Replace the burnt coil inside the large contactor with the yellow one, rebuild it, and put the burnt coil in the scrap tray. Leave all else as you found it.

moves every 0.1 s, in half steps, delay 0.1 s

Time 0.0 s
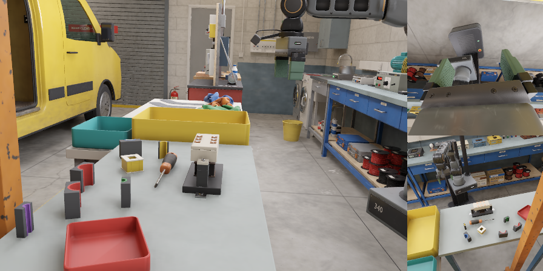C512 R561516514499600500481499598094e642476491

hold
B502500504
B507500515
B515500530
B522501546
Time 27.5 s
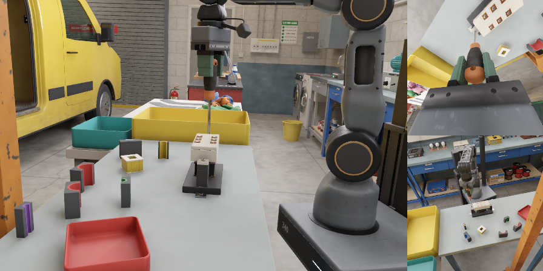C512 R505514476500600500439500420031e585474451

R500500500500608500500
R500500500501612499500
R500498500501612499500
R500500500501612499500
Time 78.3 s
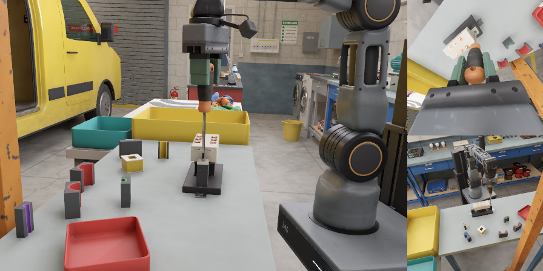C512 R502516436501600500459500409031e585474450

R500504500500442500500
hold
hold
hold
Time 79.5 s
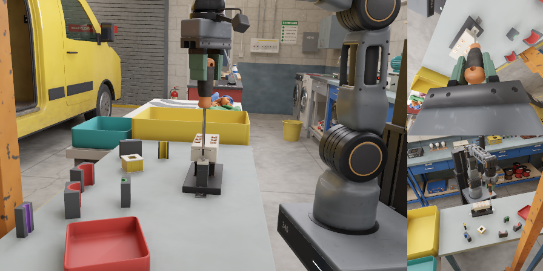C512 R502513436500600499426500433031e585474450

R500500500501612499500
R499500499501612499500
R500500500500612500500
R500498500501612501500
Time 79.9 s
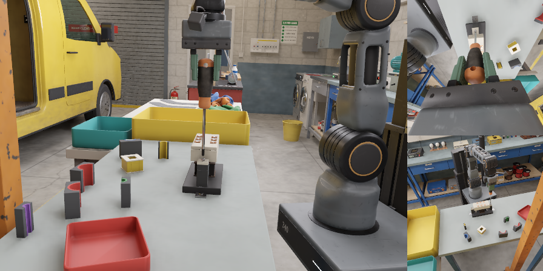C512 R502513436500600499400501509031e585474449

R500498500503612500500
R500500500501614499500
R500500500500614500500
R500500500500614500500
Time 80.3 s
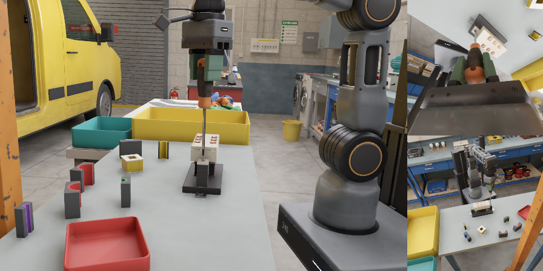C512 R502513436500600500439500579031e585474450

R500500500500612500500
R499500501500612500500
R499498501501612501500
R500498500503614500500
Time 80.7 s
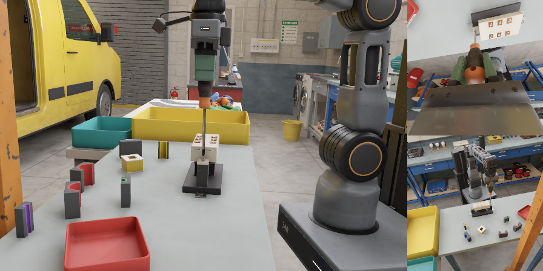C512 R502513436499600500527500596031e586474450

R500500500500612500500
R500500500500612500500
R500500500500612500500
R500500500500612500500
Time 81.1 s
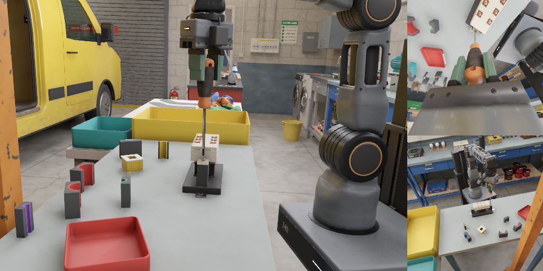C512 R502513436499600501584500554031e585474450

R500500500500604500500
R501498501501592499500
R500498500501556499500
R500500500
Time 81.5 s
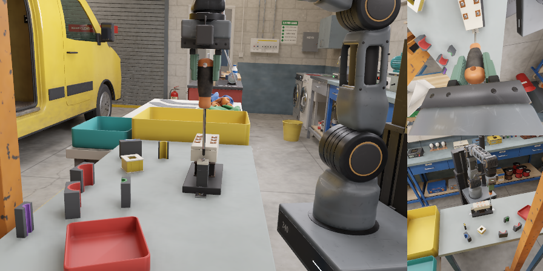C512 R502513436500600501599500486031e585474449

R500500500500502500500
hold
R500502500
R500512500
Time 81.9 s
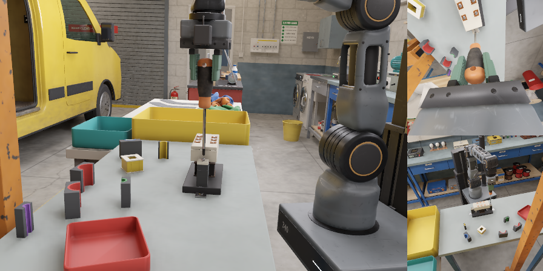C512 R502513436500600501599500483031e585474449

R500520500500496500500
R500514500499464501500
R500506500500426500500
R500506500500402500500
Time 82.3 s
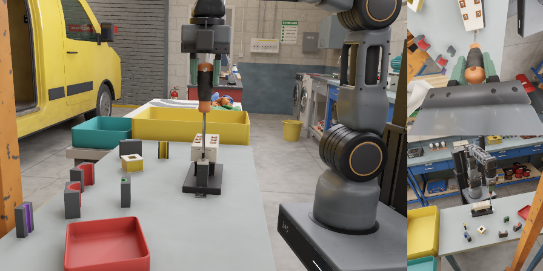C512 R502516436499600501600501500031e586474450

R500506500500392500500
R500506500500386500500
R499506501500386500500
R499506501499386499500
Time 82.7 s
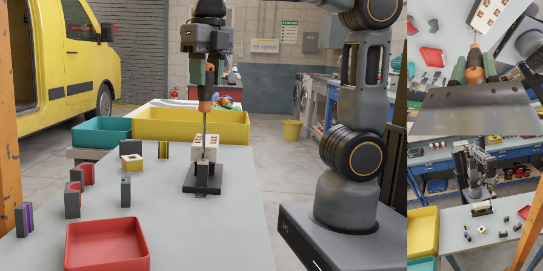C512 R502515436499600500570501571031e586474450

R499506501500386500500
R499506499500386500500
R499506499500386500500
R500506500500384500500
